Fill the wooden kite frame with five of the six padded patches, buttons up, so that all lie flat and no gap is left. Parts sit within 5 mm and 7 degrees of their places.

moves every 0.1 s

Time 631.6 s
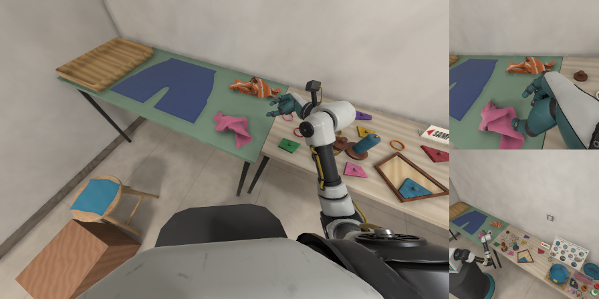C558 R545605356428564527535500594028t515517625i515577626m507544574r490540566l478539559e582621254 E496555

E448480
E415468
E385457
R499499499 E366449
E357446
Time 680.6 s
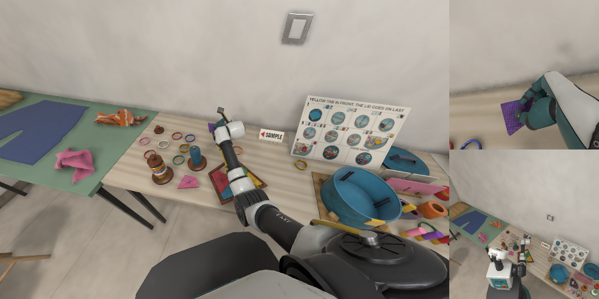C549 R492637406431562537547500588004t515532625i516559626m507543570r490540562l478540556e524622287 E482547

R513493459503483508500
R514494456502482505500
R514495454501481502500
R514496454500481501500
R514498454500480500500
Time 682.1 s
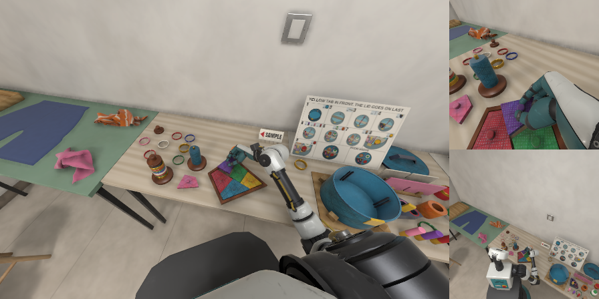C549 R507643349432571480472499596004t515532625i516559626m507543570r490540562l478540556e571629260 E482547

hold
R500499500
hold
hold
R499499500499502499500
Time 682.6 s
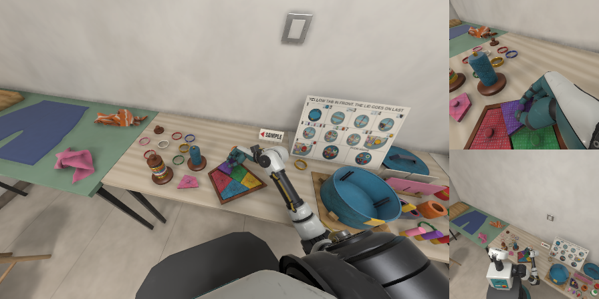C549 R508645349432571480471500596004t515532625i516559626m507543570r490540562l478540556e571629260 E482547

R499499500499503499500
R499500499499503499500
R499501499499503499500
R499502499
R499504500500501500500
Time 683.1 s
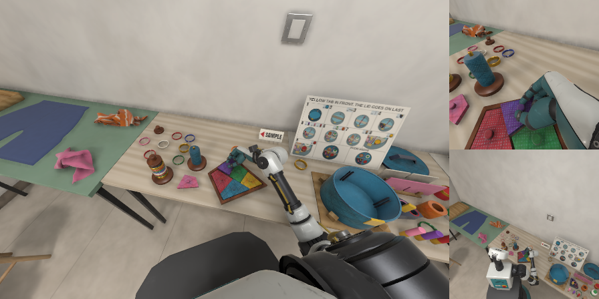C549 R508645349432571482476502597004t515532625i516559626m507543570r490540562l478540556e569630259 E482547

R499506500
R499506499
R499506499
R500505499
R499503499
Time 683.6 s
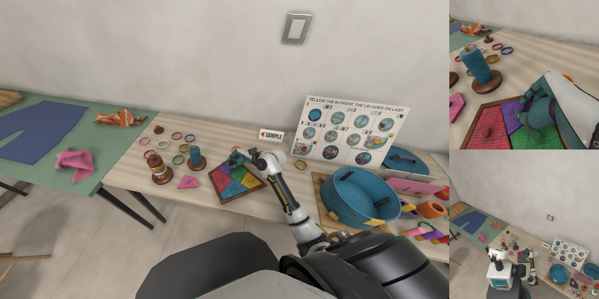C549 R508649349432571482476502597004t515532625i516559626m507543570r490540562l478540556e568631258 E482547

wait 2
Rt500504499i500496499
Rt500501500i500499500
Rt500499500i500501500
Rt500497500i500503500
Rt500495500i499505500
Rt499490500i499512500m500500502r500500502l500500501
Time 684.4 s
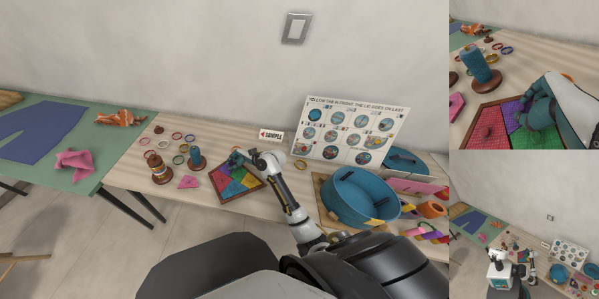C549 R508649349432571482476501597009t516528625i516561625m507543570r490540562l478540556e568631258 E482547

Rt499490499i499513499l500500502
Rt499492499i499512499m499500502r500500502
Rm499500502r500500502
Rt500501500i500502500m500500503r500500502l501499502
Rt500505500i500499500m500500501r500500501l501499501
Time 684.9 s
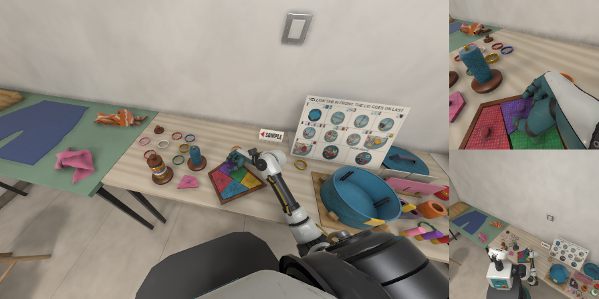C549 R508649349432571482476502597023t516520624i515574624m506543574r490540566l479539559e568631257 E482547

Ri501497500m500500498r500500498l501500499
Rt499505500i500497501r500500497l500500498
Rm500500497l500500498
Ri500498500r500501498l500500498
hold
hold
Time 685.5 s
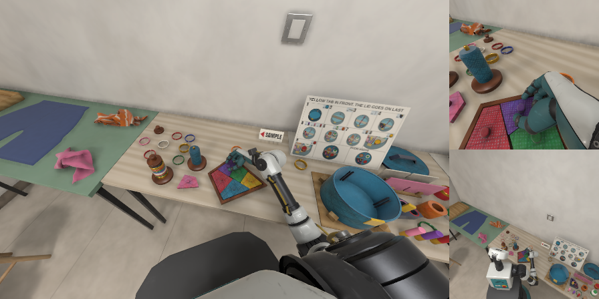C549 R508649349432571482476502597017t516525624i515572625m506543570r490541562l479540556e568631258 E482547

R500492500t499500500i500499500
R500484499t499496500i500502500m500500502r500499501l500500502
R499472499501502502500t500493500i500505500r500500502
R500465499500505503500t500492500i500505500m500500504
R500461498499509507500r500500502l500500502
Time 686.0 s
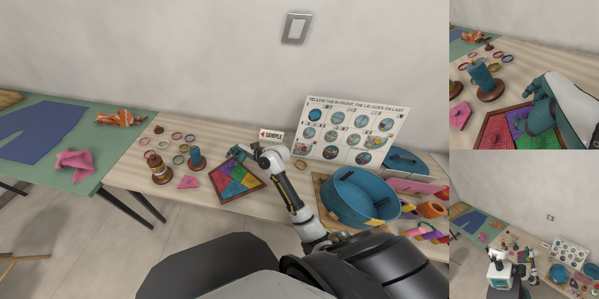C549 R508638349429569486481501598027t515518624i515576625m506543573r490541564l478540558e571629259 E482547

R501461497499512510500
R500463497500515510500r500500502
R500464497500517507500r500500501
R498466497500517503500
R498469497500516501500
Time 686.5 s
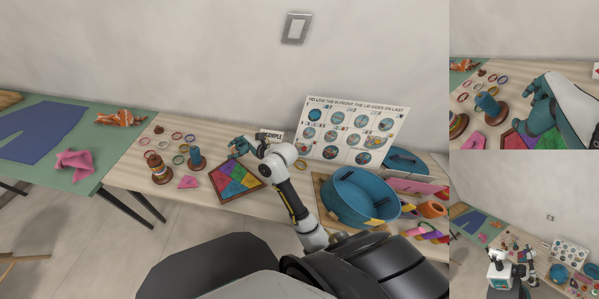C549 R508620349420560506508500600028t515516624i515577625m506543574r490541566l478540559e572630255 E482547

R498476498500513501500
R498483498501510501500
R499491499501505501500
R499496499
hold
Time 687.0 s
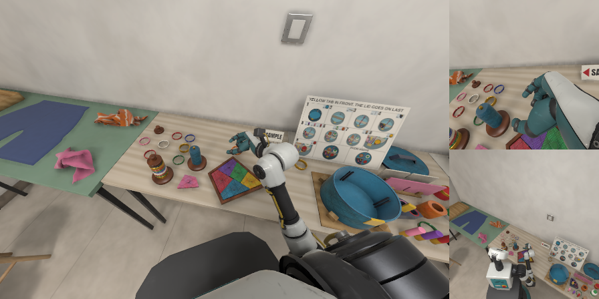C549 R508614349421559516519499598028t515516624i515577625m506543574r490541566l478540559e562634253 E482547

hold
hold
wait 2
R498499500
hold
hold
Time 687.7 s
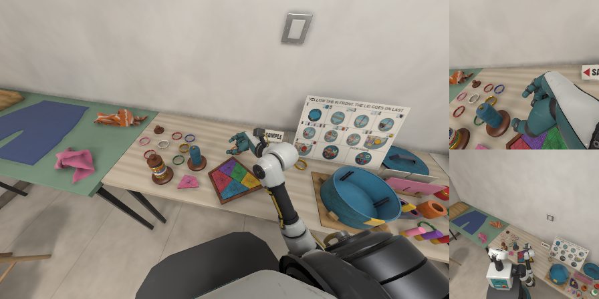C549 R508615349421559516519499598028t515516624i515577625m506543574r490541566l478540559e561634253 E482547

hold
hold
hold
hold
hold
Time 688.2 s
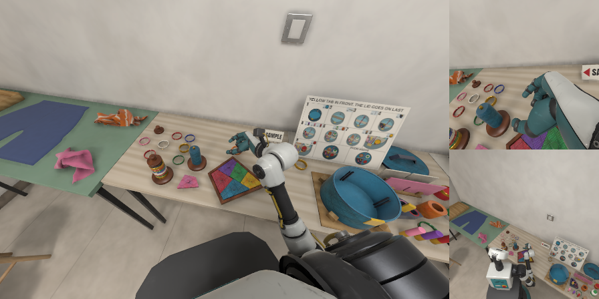C549 R508615349421559516519499598028t515516624i515577625m506543574r490541566l478540559e561634253 E482547

hold
hold
hold
hold
hold
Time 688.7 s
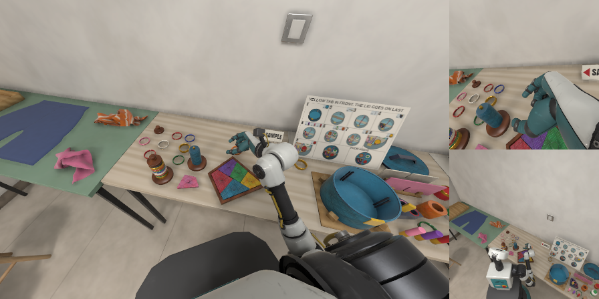C549 R508615349421559516519499598028t515516624i515577625m506543574r490541566l478540559e561634253 E482547

done
